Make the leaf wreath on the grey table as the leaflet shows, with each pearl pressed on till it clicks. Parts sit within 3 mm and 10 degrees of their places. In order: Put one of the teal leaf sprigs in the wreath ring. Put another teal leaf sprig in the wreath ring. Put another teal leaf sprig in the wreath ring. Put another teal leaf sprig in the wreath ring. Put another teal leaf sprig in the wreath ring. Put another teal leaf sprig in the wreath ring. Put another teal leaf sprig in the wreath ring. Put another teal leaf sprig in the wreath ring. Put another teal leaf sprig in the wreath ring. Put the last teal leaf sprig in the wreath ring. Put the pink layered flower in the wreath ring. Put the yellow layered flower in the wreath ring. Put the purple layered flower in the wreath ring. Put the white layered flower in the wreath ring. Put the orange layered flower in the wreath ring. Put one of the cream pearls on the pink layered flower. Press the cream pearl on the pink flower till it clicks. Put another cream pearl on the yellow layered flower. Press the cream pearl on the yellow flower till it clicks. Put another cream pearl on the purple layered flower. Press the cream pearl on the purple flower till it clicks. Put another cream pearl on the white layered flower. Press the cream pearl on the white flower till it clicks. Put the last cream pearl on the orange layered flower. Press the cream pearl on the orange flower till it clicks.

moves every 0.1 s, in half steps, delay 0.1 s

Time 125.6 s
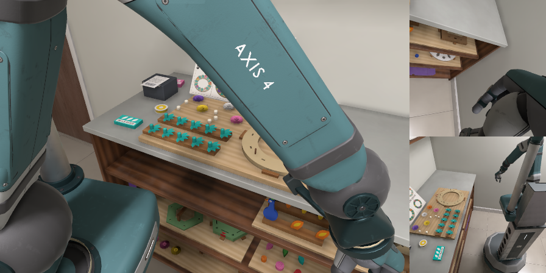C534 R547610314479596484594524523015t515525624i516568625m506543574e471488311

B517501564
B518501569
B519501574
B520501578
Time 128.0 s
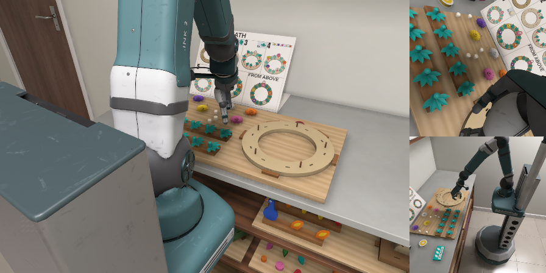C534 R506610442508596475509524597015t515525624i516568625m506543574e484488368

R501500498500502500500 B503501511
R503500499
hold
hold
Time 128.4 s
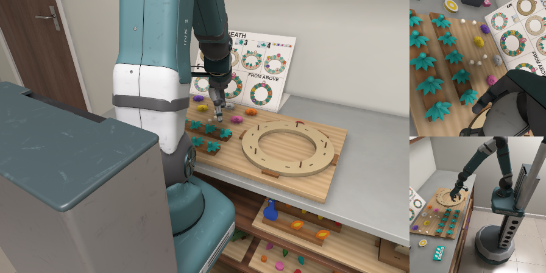C534 R504610443509596475507524597015t515525624i516568625m506543574e484488369

hold
B500500500 E501500
E514509
E542525
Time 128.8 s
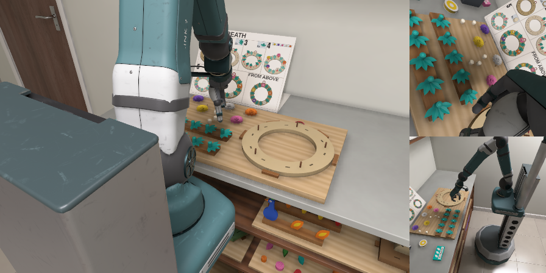C534 R504610443509596475507524597015t515525624i516568625m506543574e484488369

E576546
E602561
E610567
E597559
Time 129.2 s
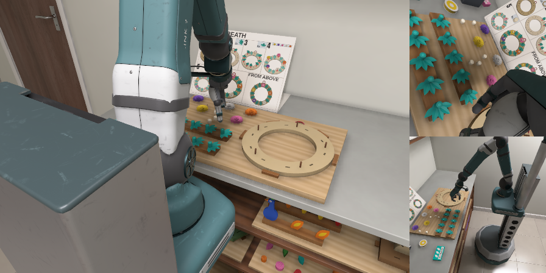C534 R504610443509596475507524597015t515525624i516568625m506543574e484488369

E566540
hold
hold
hold
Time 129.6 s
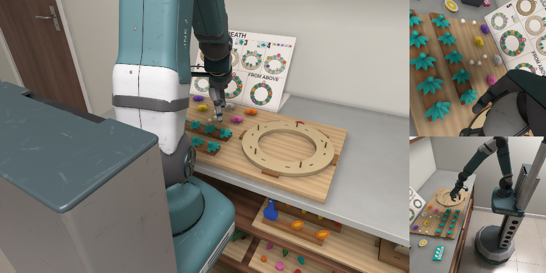C534 R504610443509596475507524597015t515525624i516568625m506543574e484488369

hold
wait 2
R504510514
R510524534
R515548564
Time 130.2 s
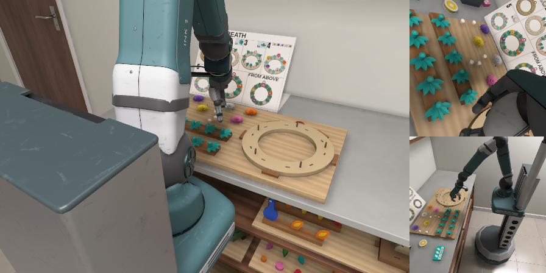C534 R505611445509596475507524597015t515525624i516568625m506543574e485490373

R521564587500498500500
R522566588
R519558576
R512542547
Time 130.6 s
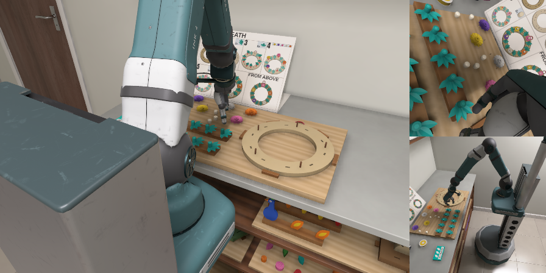C534 R509624462509596474506525596015t515525624i516568625m506543574e490501392

R505530523
R503520508
R501512502
hold
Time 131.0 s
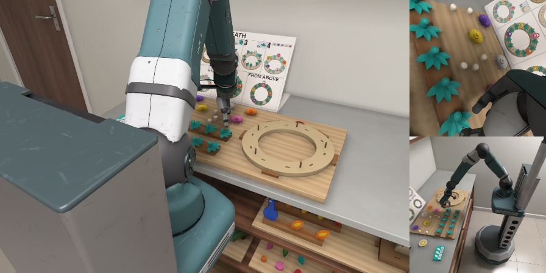C534 R510630467509596475506525597015t515525624i516568625m506543574e491505396

hold
hold
R493504500500498500500
R486506500
